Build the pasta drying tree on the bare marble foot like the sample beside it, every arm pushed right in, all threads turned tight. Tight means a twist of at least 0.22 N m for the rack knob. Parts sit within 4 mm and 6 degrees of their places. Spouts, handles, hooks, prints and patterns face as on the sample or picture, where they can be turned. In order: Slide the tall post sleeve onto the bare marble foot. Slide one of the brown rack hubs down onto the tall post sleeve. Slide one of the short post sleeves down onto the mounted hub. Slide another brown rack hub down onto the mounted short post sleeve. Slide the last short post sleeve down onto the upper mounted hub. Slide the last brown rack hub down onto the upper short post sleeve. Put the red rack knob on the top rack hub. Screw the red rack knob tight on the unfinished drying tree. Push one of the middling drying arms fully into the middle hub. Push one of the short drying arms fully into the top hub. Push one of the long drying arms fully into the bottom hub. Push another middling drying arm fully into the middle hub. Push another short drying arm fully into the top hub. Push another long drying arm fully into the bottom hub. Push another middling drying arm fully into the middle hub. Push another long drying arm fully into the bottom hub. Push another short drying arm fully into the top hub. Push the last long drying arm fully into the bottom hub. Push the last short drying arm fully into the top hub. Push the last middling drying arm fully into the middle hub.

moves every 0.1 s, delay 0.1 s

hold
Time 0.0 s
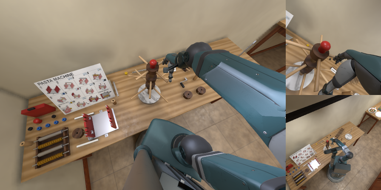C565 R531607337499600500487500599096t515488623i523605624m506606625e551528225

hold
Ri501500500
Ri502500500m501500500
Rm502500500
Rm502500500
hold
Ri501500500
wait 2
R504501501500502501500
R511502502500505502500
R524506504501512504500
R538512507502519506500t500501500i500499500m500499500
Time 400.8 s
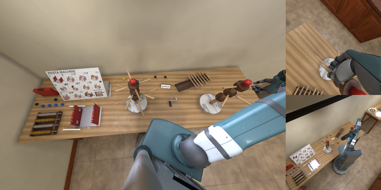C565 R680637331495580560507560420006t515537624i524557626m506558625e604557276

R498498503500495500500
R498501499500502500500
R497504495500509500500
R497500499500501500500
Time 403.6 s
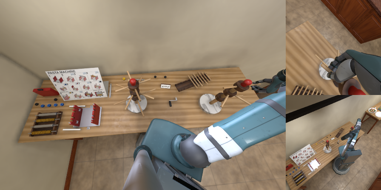C565 R679637330495580560506560420006t515536624i524557626m506557625e603556276

R498497503500492500500
R498500501500498500500
R497502497500507500500
R498500499500502500500
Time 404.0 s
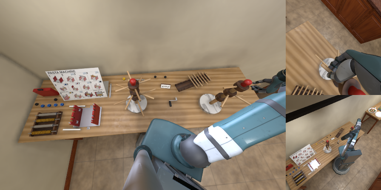C565 R679637331495580560507560420006t515536624i524557626m506557625e603556276

R498497503500493500500
R498499501500498500500
R497503497500507500500
R498501499500501500500
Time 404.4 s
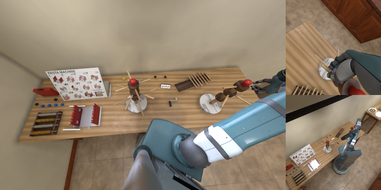C565 R679637330495580560506560420006t515536624i524557625m506557625e603556276

R498497504500492501500
R498499502500498500500
R497503497500507500500
R498500499500501500500t500523490
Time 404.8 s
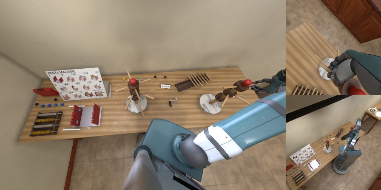C565 R679637331495580560506560420006t515536624i524557625m506557625e603556276

R499497503500492500500
R498500501500498500500
R497503497500507500500
R498500499500501500500
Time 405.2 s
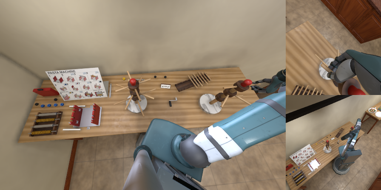C565 R679637331495580560506560420006t515536624i524557625m506557625e603556276

R498497503500493500500
R498499501500498500500
R497502497500506500500
R498502498500504500500
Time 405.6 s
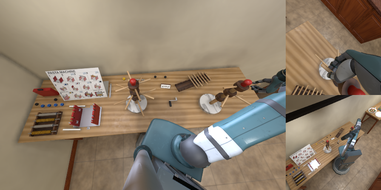C565 R679637331495580560507560420006t515536624i524557625m506557625e602555276

R498500500500498501500
R498499501
R498499501500498500500
hold
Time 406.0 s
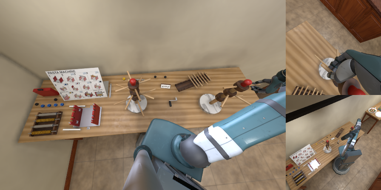C565 R678637330495580560506560420006t515536624i524557626m506557625e602555276

hold
R498499502500497500500
hold
R498501499500502500500
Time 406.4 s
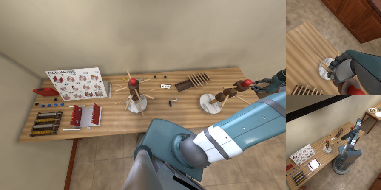C565 R679637331494580560508560421006t515536624i524557625m506557625e602555276

R497502496500506500500
R497500499500500500500
R498497503500493501500
R498499501500498501500
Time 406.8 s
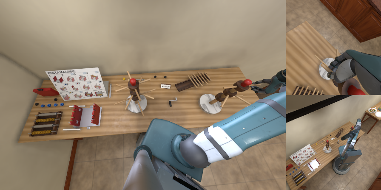C565 R678637331495580560507560420006t515536624i524557626m506557625e602555276

R497502497500506500500
R497501499500501500500
R498498503500493500500
R498499501500498500500
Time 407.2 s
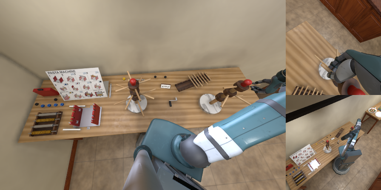C565 R678637331494580560507560420006t515536624i524557626m506557625e602555276

R497502497500506500500
R497500499500501500500
R498497503500493500500
R498499501500498500500
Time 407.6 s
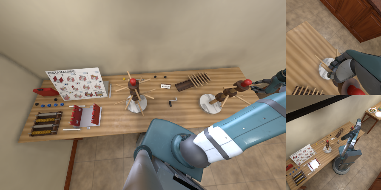C565 R678637331494580560507560420006t515536624i524557626m506557625e602555276

R497502497500506500500
R498501499500501500500
R498498503500493501500
R498499501500499500500
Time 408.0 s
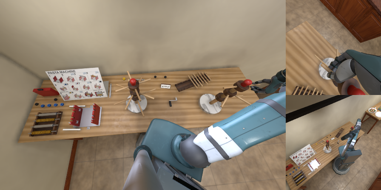C565 R678637331494580560507560420006t515536624i524557626m506557625e602555276

R497502497500506500500
R497500499500501500500
R498498503500493500500
R498499501500498500500
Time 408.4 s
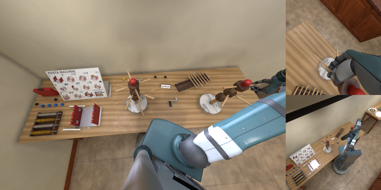C565 R678637331495580560507560420006t515536624i524557626m506557625e602555276

R497502497500506500500
R498500499500501500500
R498497502500493501500
R498499501500498501500
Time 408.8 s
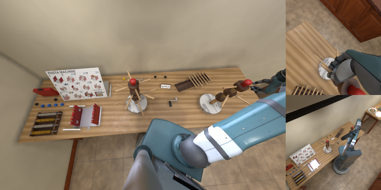C565 R678637331493580560508560421006t515536624i524557626m506557625e602555276

R497502498500506500500
R497500499500501500500
R498498502500494500500
R498500500500498500500
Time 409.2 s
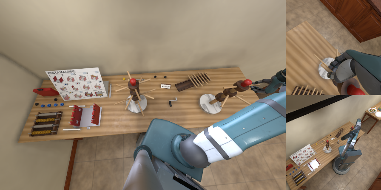C565 R678637331494580560507560420006t515536624i524557626m506557625e602555276

R497501497500505500500
R498500499500501500500
R498498503500494500500
R498499501500498500500t499522491
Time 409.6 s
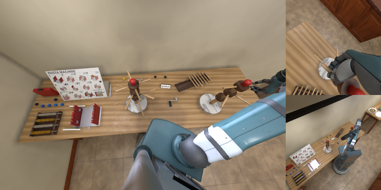C565 R678637330495580560507560420006t515536624i524557626m506557625e602555276

R497502497500506500500
R497500499500501500500
R498498502500493500500
R498499501500498500500
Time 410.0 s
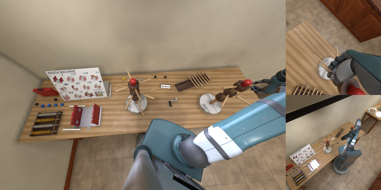C565 R678637331495580560507560421006t515536624i524557626m506557625e602554276

R497501498500506500500
R498500499500501500500
R498498502500493501500
R498499500500498501500
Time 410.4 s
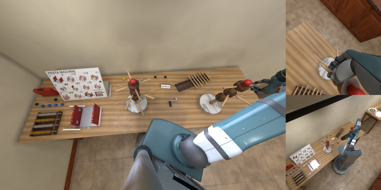C565 R678637330495580560507560421006t515536624i524557626m506557625e602554276

R497502497500506500500
R497500499500501500500
R498498502500494500500
R498499501500498500500
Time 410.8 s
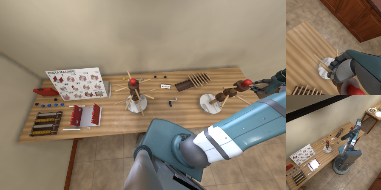C565 R677637330494580560507560420006t515536624i524557626m506557625e602554276

R497501498500505500500
R498501498500503500500
R498500500500498500500
hold
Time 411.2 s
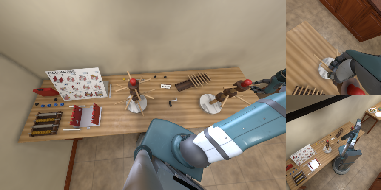C565 R678637330496580560506560420006t515536624i524557625m506557625e602554276

hold
R498498501500497500500
R498498502500496500500
R498500499500501500500
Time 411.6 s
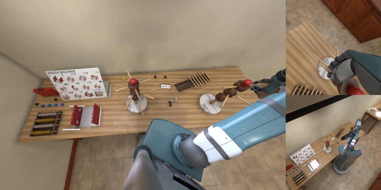C565 R677637331494580560508560421006t515536624i524557625m506557625e602554276

R497502497500506500500
R497500499500500501500
R498498502500493501500
R498499501500498500500
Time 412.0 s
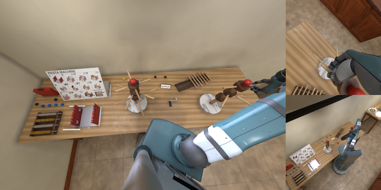C565 R677637330494580560507560420006t515536624i524557626m506557625e601554276

R497501498500506500500
R497500499500501500500
R498498502500494500500
R498499500500498500500
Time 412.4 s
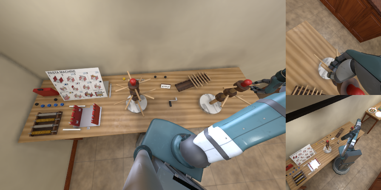C565 R677637330495580560507560420006t515536624i524557626m506557625e601554276

R497501498500505500500
R497500499500501500500
R498498502500494501500
R498500500500498501500
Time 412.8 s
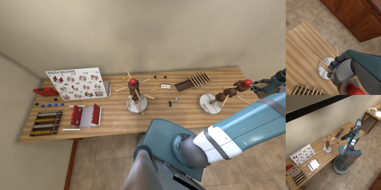C565 R677637330495580560507560421006t515536624i524557626m506557625e601554276

R497502497500505500500
R497500499500501500500
R498498502500494500500
R498499501500498500500
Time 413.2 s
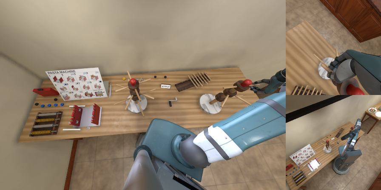C565 R677637330494580560507560420006t515536624i524557626m506557625e601554276

R497501498500505500500
R497500499500501500500
R498498502500494500500
R498500500500498500500
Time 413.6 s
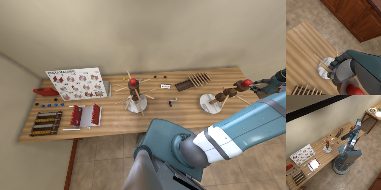C565 R677637330495580560507560420006t515536624i524557626m506557625e601554276

R497502497500505500500
R497500499500501500500
R498498502500494501500
R498499500500498501500
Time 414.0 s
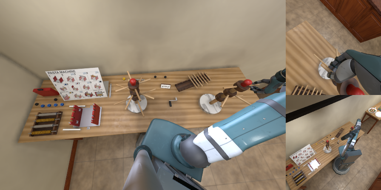C565 R677637330495580560507560421006t515536624i524557626m506557625e601554275

R497501498500505500500
R497500499500501500500
R498498502500494500500
R498500500500499500500
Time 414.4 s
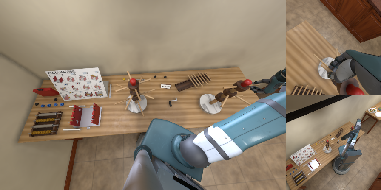C565 R677637330494580560507560420006t515536624i524557626m506557625e601554276

R497502497500505500500
R497500499500501500500
R498498502500495500500
hold
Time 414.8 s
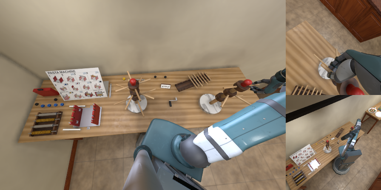C565 R677637330495580560507560420006t515536624i524557626m506557625e601554275

R498500500500500500500
R498500499500502500500
R498500499
hold
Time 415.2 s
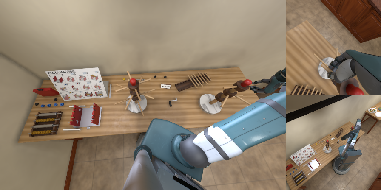C565 R677637330495580560507560421006t515536624i524557625m506557625e601554275

hold
R498500500500498501500
R498499501500497501500
R498501499500501500500
R497502497500505500500
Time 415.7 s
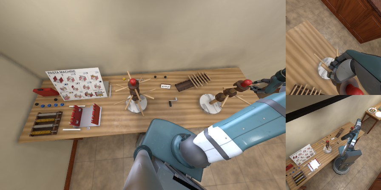C565 R676637331494580560508560420006t515536624i524557625m506557625e601554276

R498500499500500500500
R498498502500494500500
R498500500500499500500
R498501497500505500500
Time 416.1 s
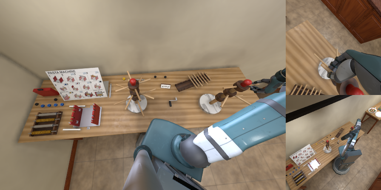C565 R676637331494580560508560421006t515536624i524557625m506557625e601554276

R498500499500500500500
R499499502500494501500
R499500500500499501500
R498501498500505500500
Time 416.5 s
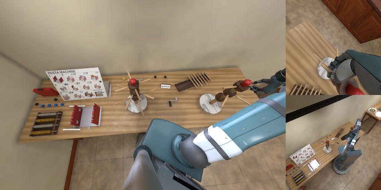C565 R676637330493580560508560420006t515536624i524557625m506557625e601554276

R498500499500501500500
R499499502500494500500
R499499501500496500500
R498500499500501500500
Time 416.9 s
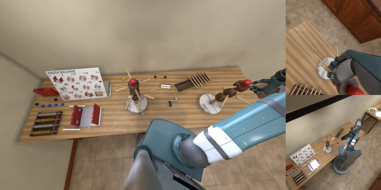C565 R676637331493580560509560421006t515536624i524557625m506557625e601554276

R499500499500502500500
R499500499
hold
hold
R500500499500501500500
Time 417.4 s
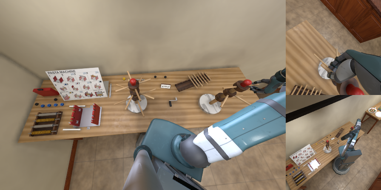C565 R676637330495580560507560420006t515536624i524557625m506557625e601554275

R501500499t499517494i498491496m499492496
R501500499500501500500t500506498i499497499m500497499
Rt500499500i500501500m500501500
Rt501497500i500504500m500503500
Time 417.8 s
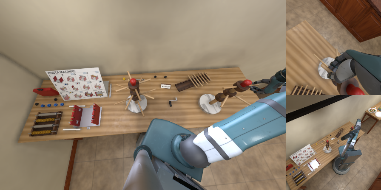C565 R677637330496580560505560420008t514535624i524557625m506557626e602554275

Rt500496500i500505500m500505500
hold
hold
Rt501500500
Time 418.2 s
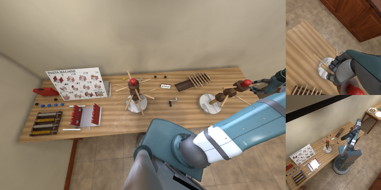C565 R677637330496580560506560420017t514531624i524562625m506562626e601554275

R501499500
R506497499
R510495498500499500500
R510492499500496500500
R508489501500490500500
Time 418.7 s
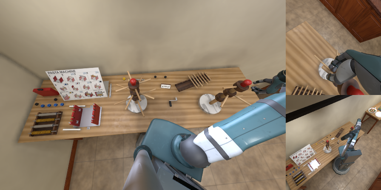C565 R679636329495580560506560420017t515531624i524562625m506563626e603555275

R503485504500481500500
R497482508500474499500
R493484511501470499500
R492488512500469499500
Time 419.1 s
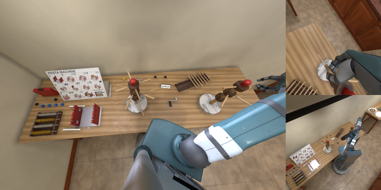C565 R680630331480580557527560425017t515531624i524562625m506563626e604557276

R491493512500469500500
R490496513500470500500
R489499514500470500500
R489501515500470499500
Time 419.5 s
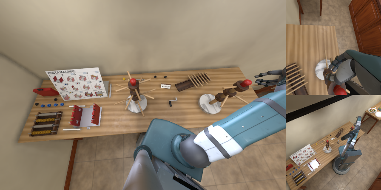C565 R675626336456580541558560445017t515531624i524562625m506563626e604558278

R489505515500469499500
R489508515500469500500
R489510516500470500500
R489513516500470500500
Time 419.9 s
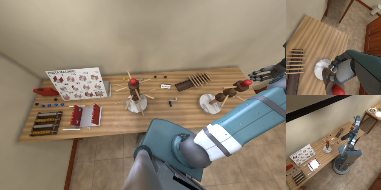C565 R670628342443580517577560478017t515531624i524562625m506563626e605562283

R488515516500470500500
R488518517500470500500
R488520517500469499500
R488522517500469500500
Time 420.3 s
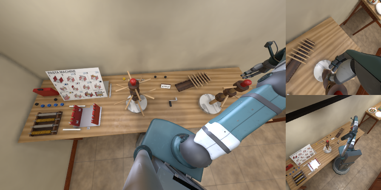C565 R665634348441580490579560515017t515531624i524562625m506563626e605568289

R488524516500470500500
R488526515500470500500
R487526515500470500500
R487526515500470500500
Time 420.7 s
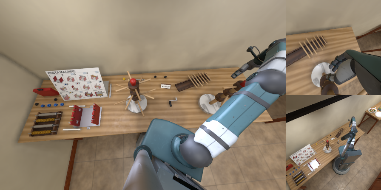C565 R660645354453580464563560549017t515531624i524562625m506563626e604575295

R487527514500470500500
R487526513500470500500
R486525512500469500500
R486523511500469500500
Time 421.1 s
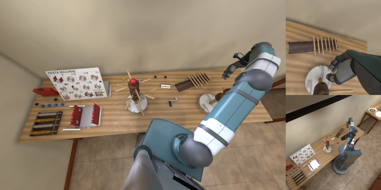C565 R655657360474580446535560572017t515531624i524562625m506563626e603582301

R486522511500470500500
R486520510500470500500
R485519509500470500500
R485517509500470500500
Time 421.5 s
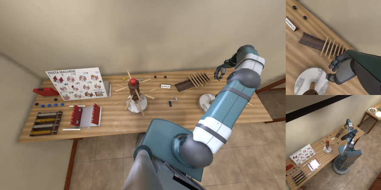C565 R650667364501580440498560580017t515531624i524562625m506563626e599586305

R485516509500469500500
R485516508501469500500
R485516508500470500500
R486515508500470500500
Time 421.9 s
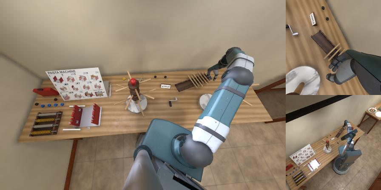C565 R644674369529580447462560570017t515531624i524562625m506563626e595586309

R486515508500470500500
R485515508500470500500
R486516509500469500500
R486517509500469500500
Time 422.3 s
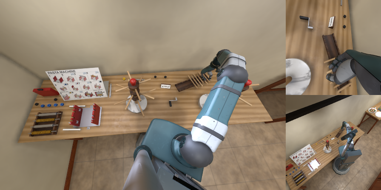C565 R638681373549580466435560546017t515531624i524562625m506563626e591586311

R486519509500470500500
R487520509500470500500
R487522510500470500500
R488525510500470500500
